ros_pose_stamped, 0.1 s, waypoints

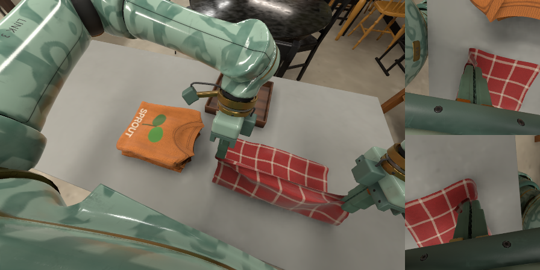R 345 -239 96, -29 0 -96, -96 0 29, 2. L 345 49 123, -29 -1 -96, 96 1 -29, 1. Base. Camera 174 27 458, 49 21 -84, 39 -92 0
right_pose: {position: {x: 0.3452, y: -0.2391, z: 0.0958}, orientation: {x: 0.701, y: -0.698, z: -0.105, w: 0.103}}
right_gripper: {position: 0.0019}
left_pose: {position: {x: 0.3448, y: 0.0488, z: 0.1225}, orientation: {x: -0.694, y: -0.704, z: 0.109, w: 0.102}}
left_gripper: {position: 0.0014}
base: {forward: 0.0000, left: 0.0000, turn_left: 0.000}

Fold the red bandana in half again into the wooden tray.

right_pose: {position: {x: 0.3580, y: -0.2386, z: 0.0851}, orientation: {x: 0.705, y: -0.695, z: -0.098, w: 0.099}}
right_gripper: {position: 0.0000}
left_pose: {position: {x: 0.3631, y: 0.0486, z: 0.1079}, orientation: {x: -0.690, y: -0.709, z: 0.104, w: 0.100}}
left_gripper: {position: 0.0000}
base: {forward: 0.0003, left: -0.0006, turn_left: 0.000}
